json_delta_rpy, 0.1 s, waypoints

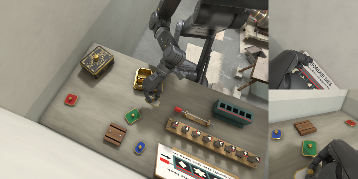R 459 -288 867, 42 19 -89, 42 -91 0, 3, tips 15 32 124, 16 56 126, 6 44 65, -10 42 58, -22 41 53. L 503 245 1104, 27 -96 2, -96 -27 -4, 96, tips 15 12 123, 21 -106 124, 4 -106 125, -13 -107 122, -28 -104 102. Base. Camera 735 -352 1580, -40 -3 -91, -14 99 3

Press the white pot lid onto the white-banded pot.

{"right": {"position": {"x": -10.4, "y": -7.7, "z": 11.1}, "rotation": {"roll": 0.0, "pitch": 0.0, "yaw": -1.9}, "grip": 0.00, "thumb": {"thumb_x": 0.7, "thumb_y": 6.5, "thumb_z": -1.9}, "index": {"index_x": 0.9, "index_y": -6.5, "index_z": -2.1}, "middle": {"middle_x": -0.1, "middle_y": -0.1, "middle_z": -0.2}, "ring": {"ring_x": -0.2, "ring_y": 0.3, "ring_z": -0.2}, "little": {"little_x": 0.9, "little_y": -1.0, "little_z": 0.2}}, "left": {"position": {"x": -1.2, "y": -0.6, "z": 0.6}}}
